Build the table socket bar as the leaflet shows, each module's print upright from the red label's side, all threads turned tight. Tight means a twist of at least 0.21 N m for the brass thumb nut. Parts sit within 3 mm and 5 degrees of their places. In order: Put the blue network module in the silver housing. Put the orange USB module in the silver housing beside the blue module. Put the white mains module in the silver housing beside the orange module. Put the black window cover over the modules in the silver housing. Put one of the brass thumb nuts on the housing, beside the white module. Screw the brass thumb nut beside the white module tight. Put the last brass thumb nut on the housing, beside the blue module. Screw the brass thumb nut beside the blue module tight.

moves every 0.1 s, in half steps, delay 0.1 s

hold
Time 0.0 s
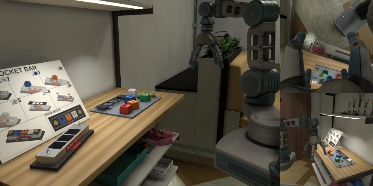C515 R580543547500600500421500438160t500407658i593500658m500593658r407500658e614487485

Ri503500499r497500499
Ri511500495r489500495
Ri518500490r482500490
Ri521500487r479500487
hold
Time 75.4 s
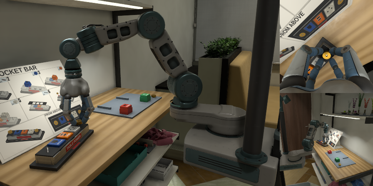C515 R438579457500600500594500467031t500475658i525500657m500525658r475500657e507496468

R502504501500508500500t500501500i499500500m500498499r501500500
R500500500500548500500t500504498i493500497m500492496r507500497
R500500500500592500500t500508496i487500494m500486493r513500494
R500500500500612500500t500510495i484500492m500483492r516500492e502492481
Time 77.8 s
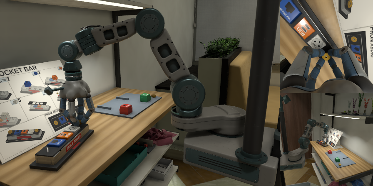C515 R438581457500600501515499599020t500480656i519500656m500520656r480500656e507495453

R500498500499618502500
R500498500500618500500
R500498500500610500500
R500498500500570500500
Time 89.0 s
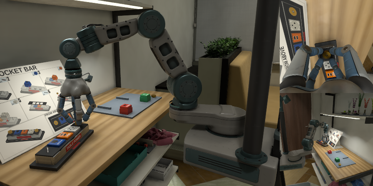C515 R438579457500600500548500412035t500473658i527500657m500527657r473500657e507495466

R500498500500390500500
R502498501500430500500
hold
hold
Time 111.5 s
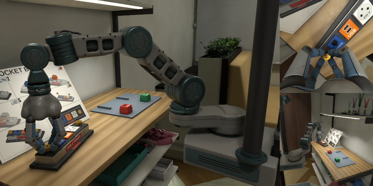C515 R428580407500600500591500458021t500480656i519500656m500520656r479500656e493508437

R500498500500620500500t500515492i472500483m500473484r528500483
R500498500500620500500t500514492i474500484m500474485r526500484
R497498500500620500500m500475485
R497498500500620500500t500513493r526500485
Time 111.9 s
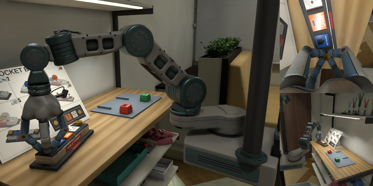C515 R428580407500600500526500403020t500481655i519500656m500520656r480500656e494507435

R499498502500618500500
R499498502500618500500
R499498502500620500500
R499498502500620500500
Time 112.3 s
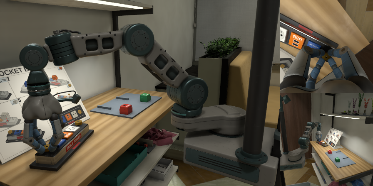C515 R428580407500600500443500418020t500481655i519500656m500519656r480500656e495507433

R499498502500620500500
R499498502500620500500
R499498502500618500500
R499498502500618500500
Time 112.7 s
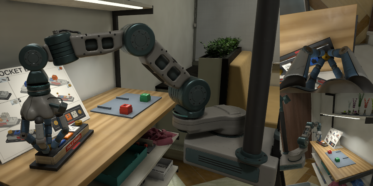C515 R428580407500600500400500491020t500481655i519500656m500519656r480500656e495506431

R499498502500620500500e508502483
R499498502500620500500
R500498503502620501500
R500498503502618501500
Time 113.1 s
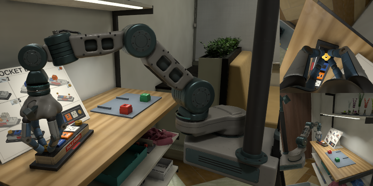C515 R428580407500600500429500571020t500480655i519500656m500519656r480500656e496507428

R502498501499618502500
R502498501499620502500t500514493i473500484m500474485r527500484
R502498501500620500500
R500498500500620500500
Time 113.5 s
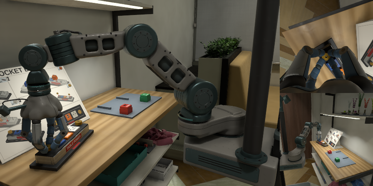C515 R428580407499600500509500600020t500481655i519500656m500519656r480500656e497507426

R500498500500618500500
R500498500500610500500
R500498500500570500500
R500498500499528502500
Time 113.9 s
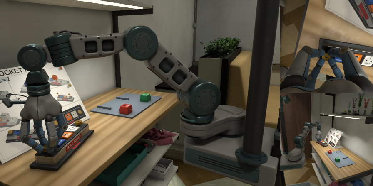C515 R428580407500600500578500563020t500481655i519500656m500519656r480500656e498508424

hold
hold
R500496500t500510495i480500489m500480489r520500489
R500492500t500503499i493500497m500493497r507500497
R500488500t500499500i501500500m500501500r499500500
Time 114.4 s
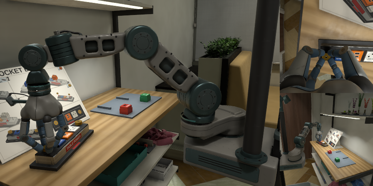C515 R428580407500600500581500558020t500481655i519500656m500519656r480500656e498508424

R500484500500492500500t500497500i503500500m500503500r497500500
R500484500500450500500
R502496501500406500500i503500500m500502500r497500500
R502502501501386498500t500498501i504500500m500503500r497500500
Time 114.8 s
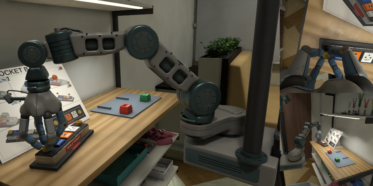C515 R428578407499600500572501570025t500478655i521500656m500522656r478500656e498508425

R500500500500382500500t500497502i504500501m500503501r497500501e497500503
R500500500500380500500t500497502i504500501m500503501
R500500500500380500500t500497501m500503501r498500501
R500500503500380500500
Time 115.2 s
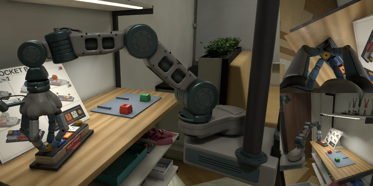C515 R428578407500600500495500600031t500475657i525500657m500525657r475500657e497507426

R500500503500380500500
R500500500500380500500
R501500498500382500500
R500500500500382500500
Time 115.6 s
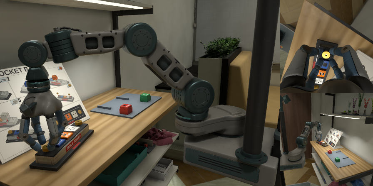C515 R428578407500600500420500560034t500473657i526500657m500527657r474500657e497506428

R502498501500380500500
R502500501500380500500
R500500500500382500500
R500500500501382498500
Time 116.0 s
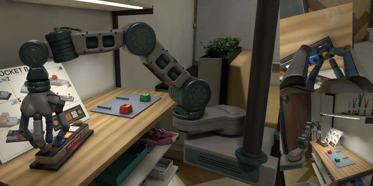C515 R428578407499600500403499477034t500473657i526500657m500527657r474500657e496506431

R500500500503380500500
R500500500500380500500
R500498500500380500500
R499500502500380500500
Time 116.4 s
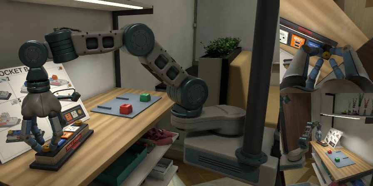C515 R428578407500600500455500411034t500473657i526500657m500527657r474500657e495507434

R500500500500380500500
R500500500500382500500
R500498500500382500500
R503500500500380500500
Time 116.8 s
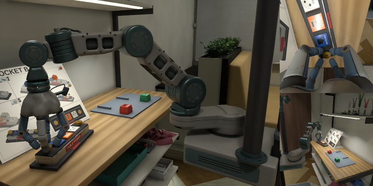C515 R428578407500600500540500408034t500473657i526500657m500527657r474500657e494508436

R502500501500380500500
R499500502500382500500e499502502
R500500500500390500500
R501500498500428500500
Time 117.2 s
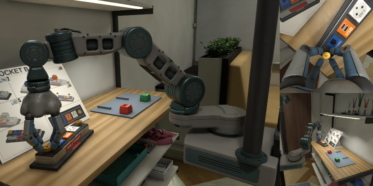C515 R428578407500600500596500472034t500473657i526500657m500527657r474500657e493509437

hold
hold
hold
R500506500t500504500i495500500m500496500r505500500
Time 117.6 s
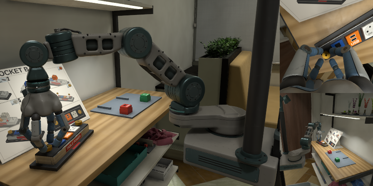C515 R428578407500600500600500503034t500473657i526500657m500527657r474500657e493509438

R500514500
R500512500t500504500i495500500m500496500r505500500
R500504500500508500500i499500500r501500500
R500500500500548500500t500505498i492500497m500492497r508500497
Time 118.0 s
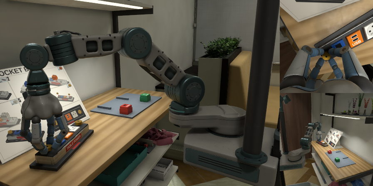C515 R428580407500600500600500503027t500477657i522500657m500523657r478500658e493509438

R500500500500592500500t500510495i483500491m500484492r517500491
R500500500500614500500t500513493i479500488m500479489r522500488
R500498500500618503500t500511494i480500489m500481490r520500489
R500498500502620501500t500511494i479500488m500480489r521500488
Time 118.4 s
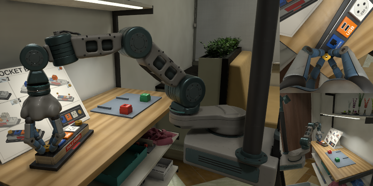C515 R428580407500600500587500450021t500480656i520500656m500520656r480500656e493508437

R500498500500620500500t500512494i478500487m500478488r523500487
R499498502500620500500t500513494i477500487
R499496502499620502500t500513493i476500486m500477487r524500486
R500498500499620502500
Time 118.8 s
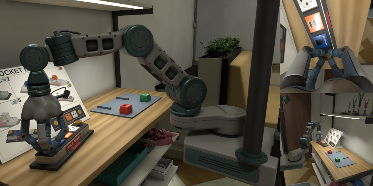C515 R428581407500600500517500401020t500481655i519500656m500520656r480500656e494507435

R499498502500620500500
R499496502500620500500
R499498502500620500500
R499498502499618502500
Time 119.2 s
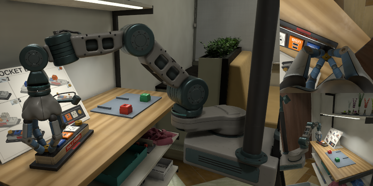C515 R428581407500600500435500424020t500481655i519500656m500520656r481500656e495506433

R499498502500618500500
R499498502500620500500
R499498502500620500500
R499496502499620502500
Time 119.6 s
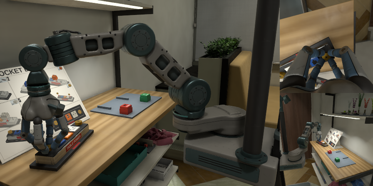C515 R428581407500600500400500500020t500481655i519500656m500520656r480500656e496506430

R499498502499620502500
R499498502500620500500
R499498502500620500500
R499498502500620500500
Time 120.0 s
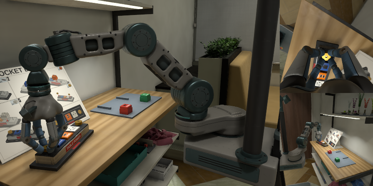C515 R428581407500600500436500577020t500481655i519500656m500520656r480500656e496507428

R499498502499620502500
R499498502499620502500e508504483
R499496502500620500500
R500496500500620500500
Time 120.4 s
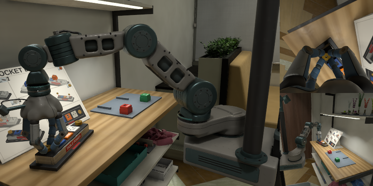C515 R428581407500600500519500598020t500481655i519500656m500520656r480500656e497507426

R500498500500610500500
R500498500502570501500
R499496502502528501500
hold
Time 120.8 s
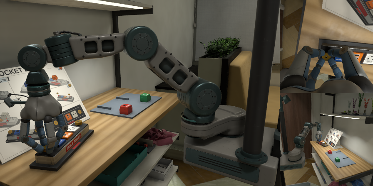C515 R428581407500600500579500561020t500481655i519500656m500520656r480500656e498508424

hold
Rt500510495i481500490m500482490r519500490
R500492500t500503498i493500497m500494497r507500497
R500486500t500499500i501500500m500501500r499500500
R500482500499490502500t500497500i503500500m500503500r497500500
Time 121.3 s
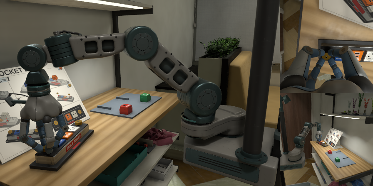C515 R428580407500600501581500558022t500480655i520500657m500521656r480500657e498508423

R502484501499450502500
R502498501501408498500i504500500m500503500r497500500
R500502500501386498500t500497501i504500500m500503500r496500500
R500500500500382500500t500497502i504500501m500503501r496500501
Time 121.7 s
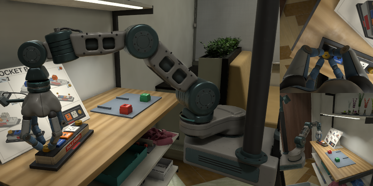C515 R428578407500600500548500588027t500477655i523500656m500523656r477500657e498507425

R502500501500380500500t500497502i503500501m500503501
R502502501501380498500t500498501i502500501
R500500500501380498500
R500498500500382500500t500499500
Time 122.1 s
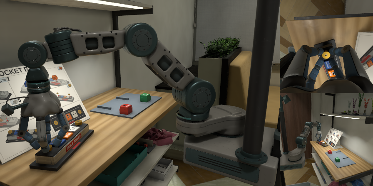C515 R428578407500600501463499593033t500474657i526500657m500526657r474500657e497506427

R500500500498382499500
R502500501500382500500i501500500
R500500500500380500500e498500506
R500498500500380500500
